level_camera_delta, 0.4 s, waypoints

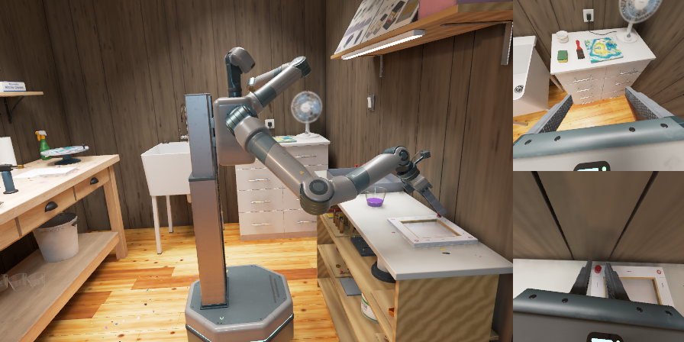R 641 459 1086, 63 78 -6, -9 0 -100, 32. L 23 160 2218, 17 72 68, 98 -14 -10, 128. Base. Camera 1303, -1 25 97, 100 5 0

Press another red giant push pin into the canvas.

R495462545500492500500 L500500500500500500500 B500500500
